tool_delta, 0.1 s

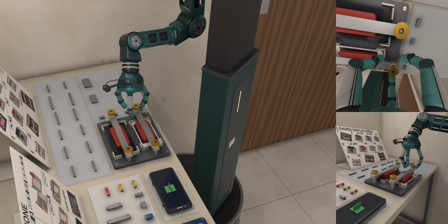R -102 963 1199, 1 100 1, 0 -1 100, 49, tips 0 -30 152, 26 15 152, -33 19 153. Base. Camera 1030, 2 63 77, 100 -3 0

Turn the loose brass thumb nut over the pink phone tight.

R465504499501501497494t500500500i499500500m508495499 B500500500
